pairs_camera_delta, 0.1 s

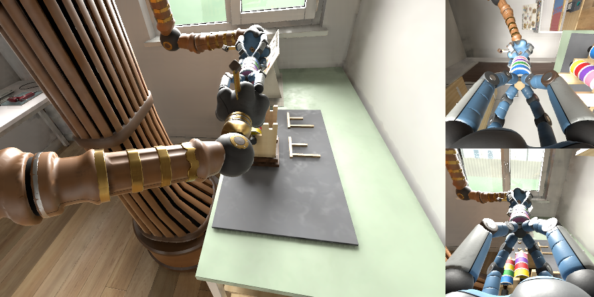R 66 -180 594, 17 -68 71, 79 52 31, 21, tips 0 -19 179, 21 0 178, 0 22 179, -20 0 179. L 93 -291 708, -16 68 -71, -62 49 61, 16, tips 0 17 178, 17 0 179, 0 -18 178, -18 0 179. Base. Camera 602, -11 -74 -66

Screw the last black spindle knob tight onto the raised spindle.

R: position x=+0 y=+0 z=+0 rotation rx=+1.3 ry=-4.8 rz=+4.4 grip=-15 thumb thumb_x=+0 thumb_y=+6 thumb_z=-3 index index_x=-8 index_y=+0 index_z=-4 middle middle_x=-1 middle_y=-9 middle_z=-4 ring ring_x=+9 ring_y=+0 ring_z=-5 | L: position x=+0 y=+0 z=+0 rotation rx=-3.4 ry=+16.1 rz=-16.7 grip=-15 thumb thumb_x=-1 thumb_y=-15 thumb_z=-9 index index_x=-23 index_y=+2 index_z=-14 middle middle_x=+0 middle_y=+21 middle_z=-13 ring ring_x=+23 ring_y=+0 ring_z=-14 | base forward=+0 left=+0 turn_left=+0.0
